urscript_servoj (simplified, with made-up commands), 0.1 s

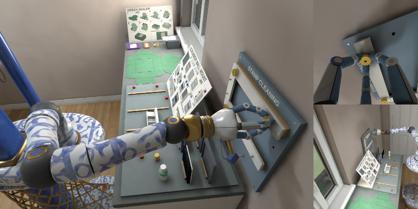R joints 71 72 89 91 12 -20 146, 766 -213 396, 100 0 0, 0 77 -64, 19, tips 0 -18 146, 14 9 146, -15 9 146. Torso joints 590. Base. Camera 460 -555 801, 3 74 -67, 100 -8 -4
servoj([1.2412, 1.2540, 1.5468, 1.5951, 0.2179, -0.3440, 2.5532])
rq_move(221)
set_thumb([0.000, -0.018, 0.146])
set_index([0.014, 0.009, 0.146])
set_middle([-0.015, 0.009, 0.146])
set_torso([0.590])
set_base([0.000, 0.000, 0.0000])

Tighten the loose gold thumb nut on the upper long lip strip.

servoj([1.2446, 1.2385, 1.5379, 1.5985, 0.2225, -0.3408, 2.5479])
rq_move(248)
set_thumb([0.000, -0.002, 0.137])
set_index([-0.006, -0.005, 0.132])
set_middle([0.004, -0.005, 0.133])
set_base([0.000, 0.000, -0.0001])
